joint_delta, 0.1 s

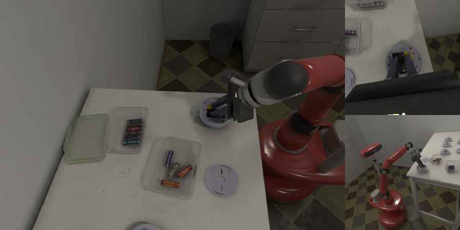R joints -37 10 2 56 -31 92 -152, 501 209 995, 57 -19 -80, -1 -98 22, 18. Torso joints 193. Camera 550 576 1519, 12 -54 -83, -99 -11 -7

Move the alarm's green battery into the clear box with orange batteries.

R503500500503507498503498
